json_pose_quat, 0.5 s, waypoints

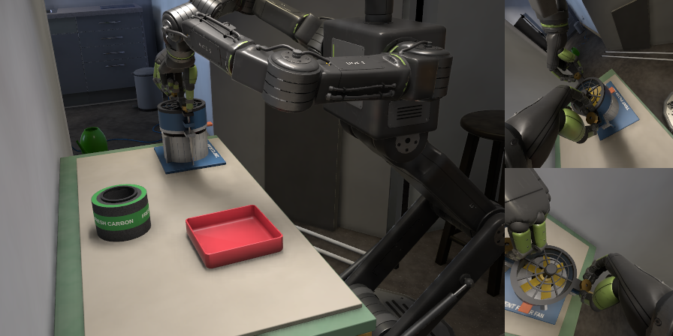R 478 -232 170, -2 0 -100, 100 -7 -2, 20, tips 16 29 123, 23 65 125, 6 63 124, -9 40 65, -21 39 58. L 475 -72 172, 0 0 -100, -2 100 0, 22, tips 15 -27 124, 24 -65 125, 7 -65 125, -9 -40 66, -21 -39 59. Base. Camera 672 1103 486, -26 -89 -38, -95 30 -4
{"right": {"position": [0.478, -0.232, 0.170], "rotation": [0.006, -0.733, -0.680, 0.008], "gripper": 0.020, "thumb": [0.016, 0.029, 0.123], "index": [0.023, 0.065, 0.125], "middle": [0.006, 0.063, 0.124], "ring": [-0.009, 0.040, 0.065], "little": [-0.021, 0.039, 0.058]}, "left": {"position": [0.475, -0.072, 0.172], "rotation": [0.000, 0.010, -1.000, 0.000], "gripper": 0.022, "thumb": [0.015, -0.027, 0.124], "index": [0.024, -0.065, 0.125], "middle": [0.007, -0.065, 0.125], "ring": [-0.009, -0.040, 0.066], "little": [-0.021, -0.039, 0.059]}, "base": [0.000, 0.000, 0.000]}

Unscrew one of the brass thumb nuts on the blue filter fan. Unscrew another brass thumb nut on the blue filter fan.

{"right": {"position": [0.479, -0.232, 0.171], "rotation": [0.005, -0.355, -0.935, 0.003], "gripper": 0.003, "thumb": [0.017, 0.047, 0.118], "index": [0.022, 0.055, 0.122], "middle": [0.006, 0.054, 0.121], "ring": [-0.010, 0.040, 0.059], "little": [-0.021, 0.039, 0.054]}, "left": {"position": [0.474, -0.071, 0.173], "rotation": [0.001, 0.448, -0.894, 0.000], "gripper": 0.003, "thumb": [0.017, -0.048, 0.117], "index": [0.022, -0.055, 0.122], "middle": [0.006, -0.053, 0.121], "ring": [-0.009, -0.040, 0.061], "little": [-0.021, -0.039, 0.054]}}
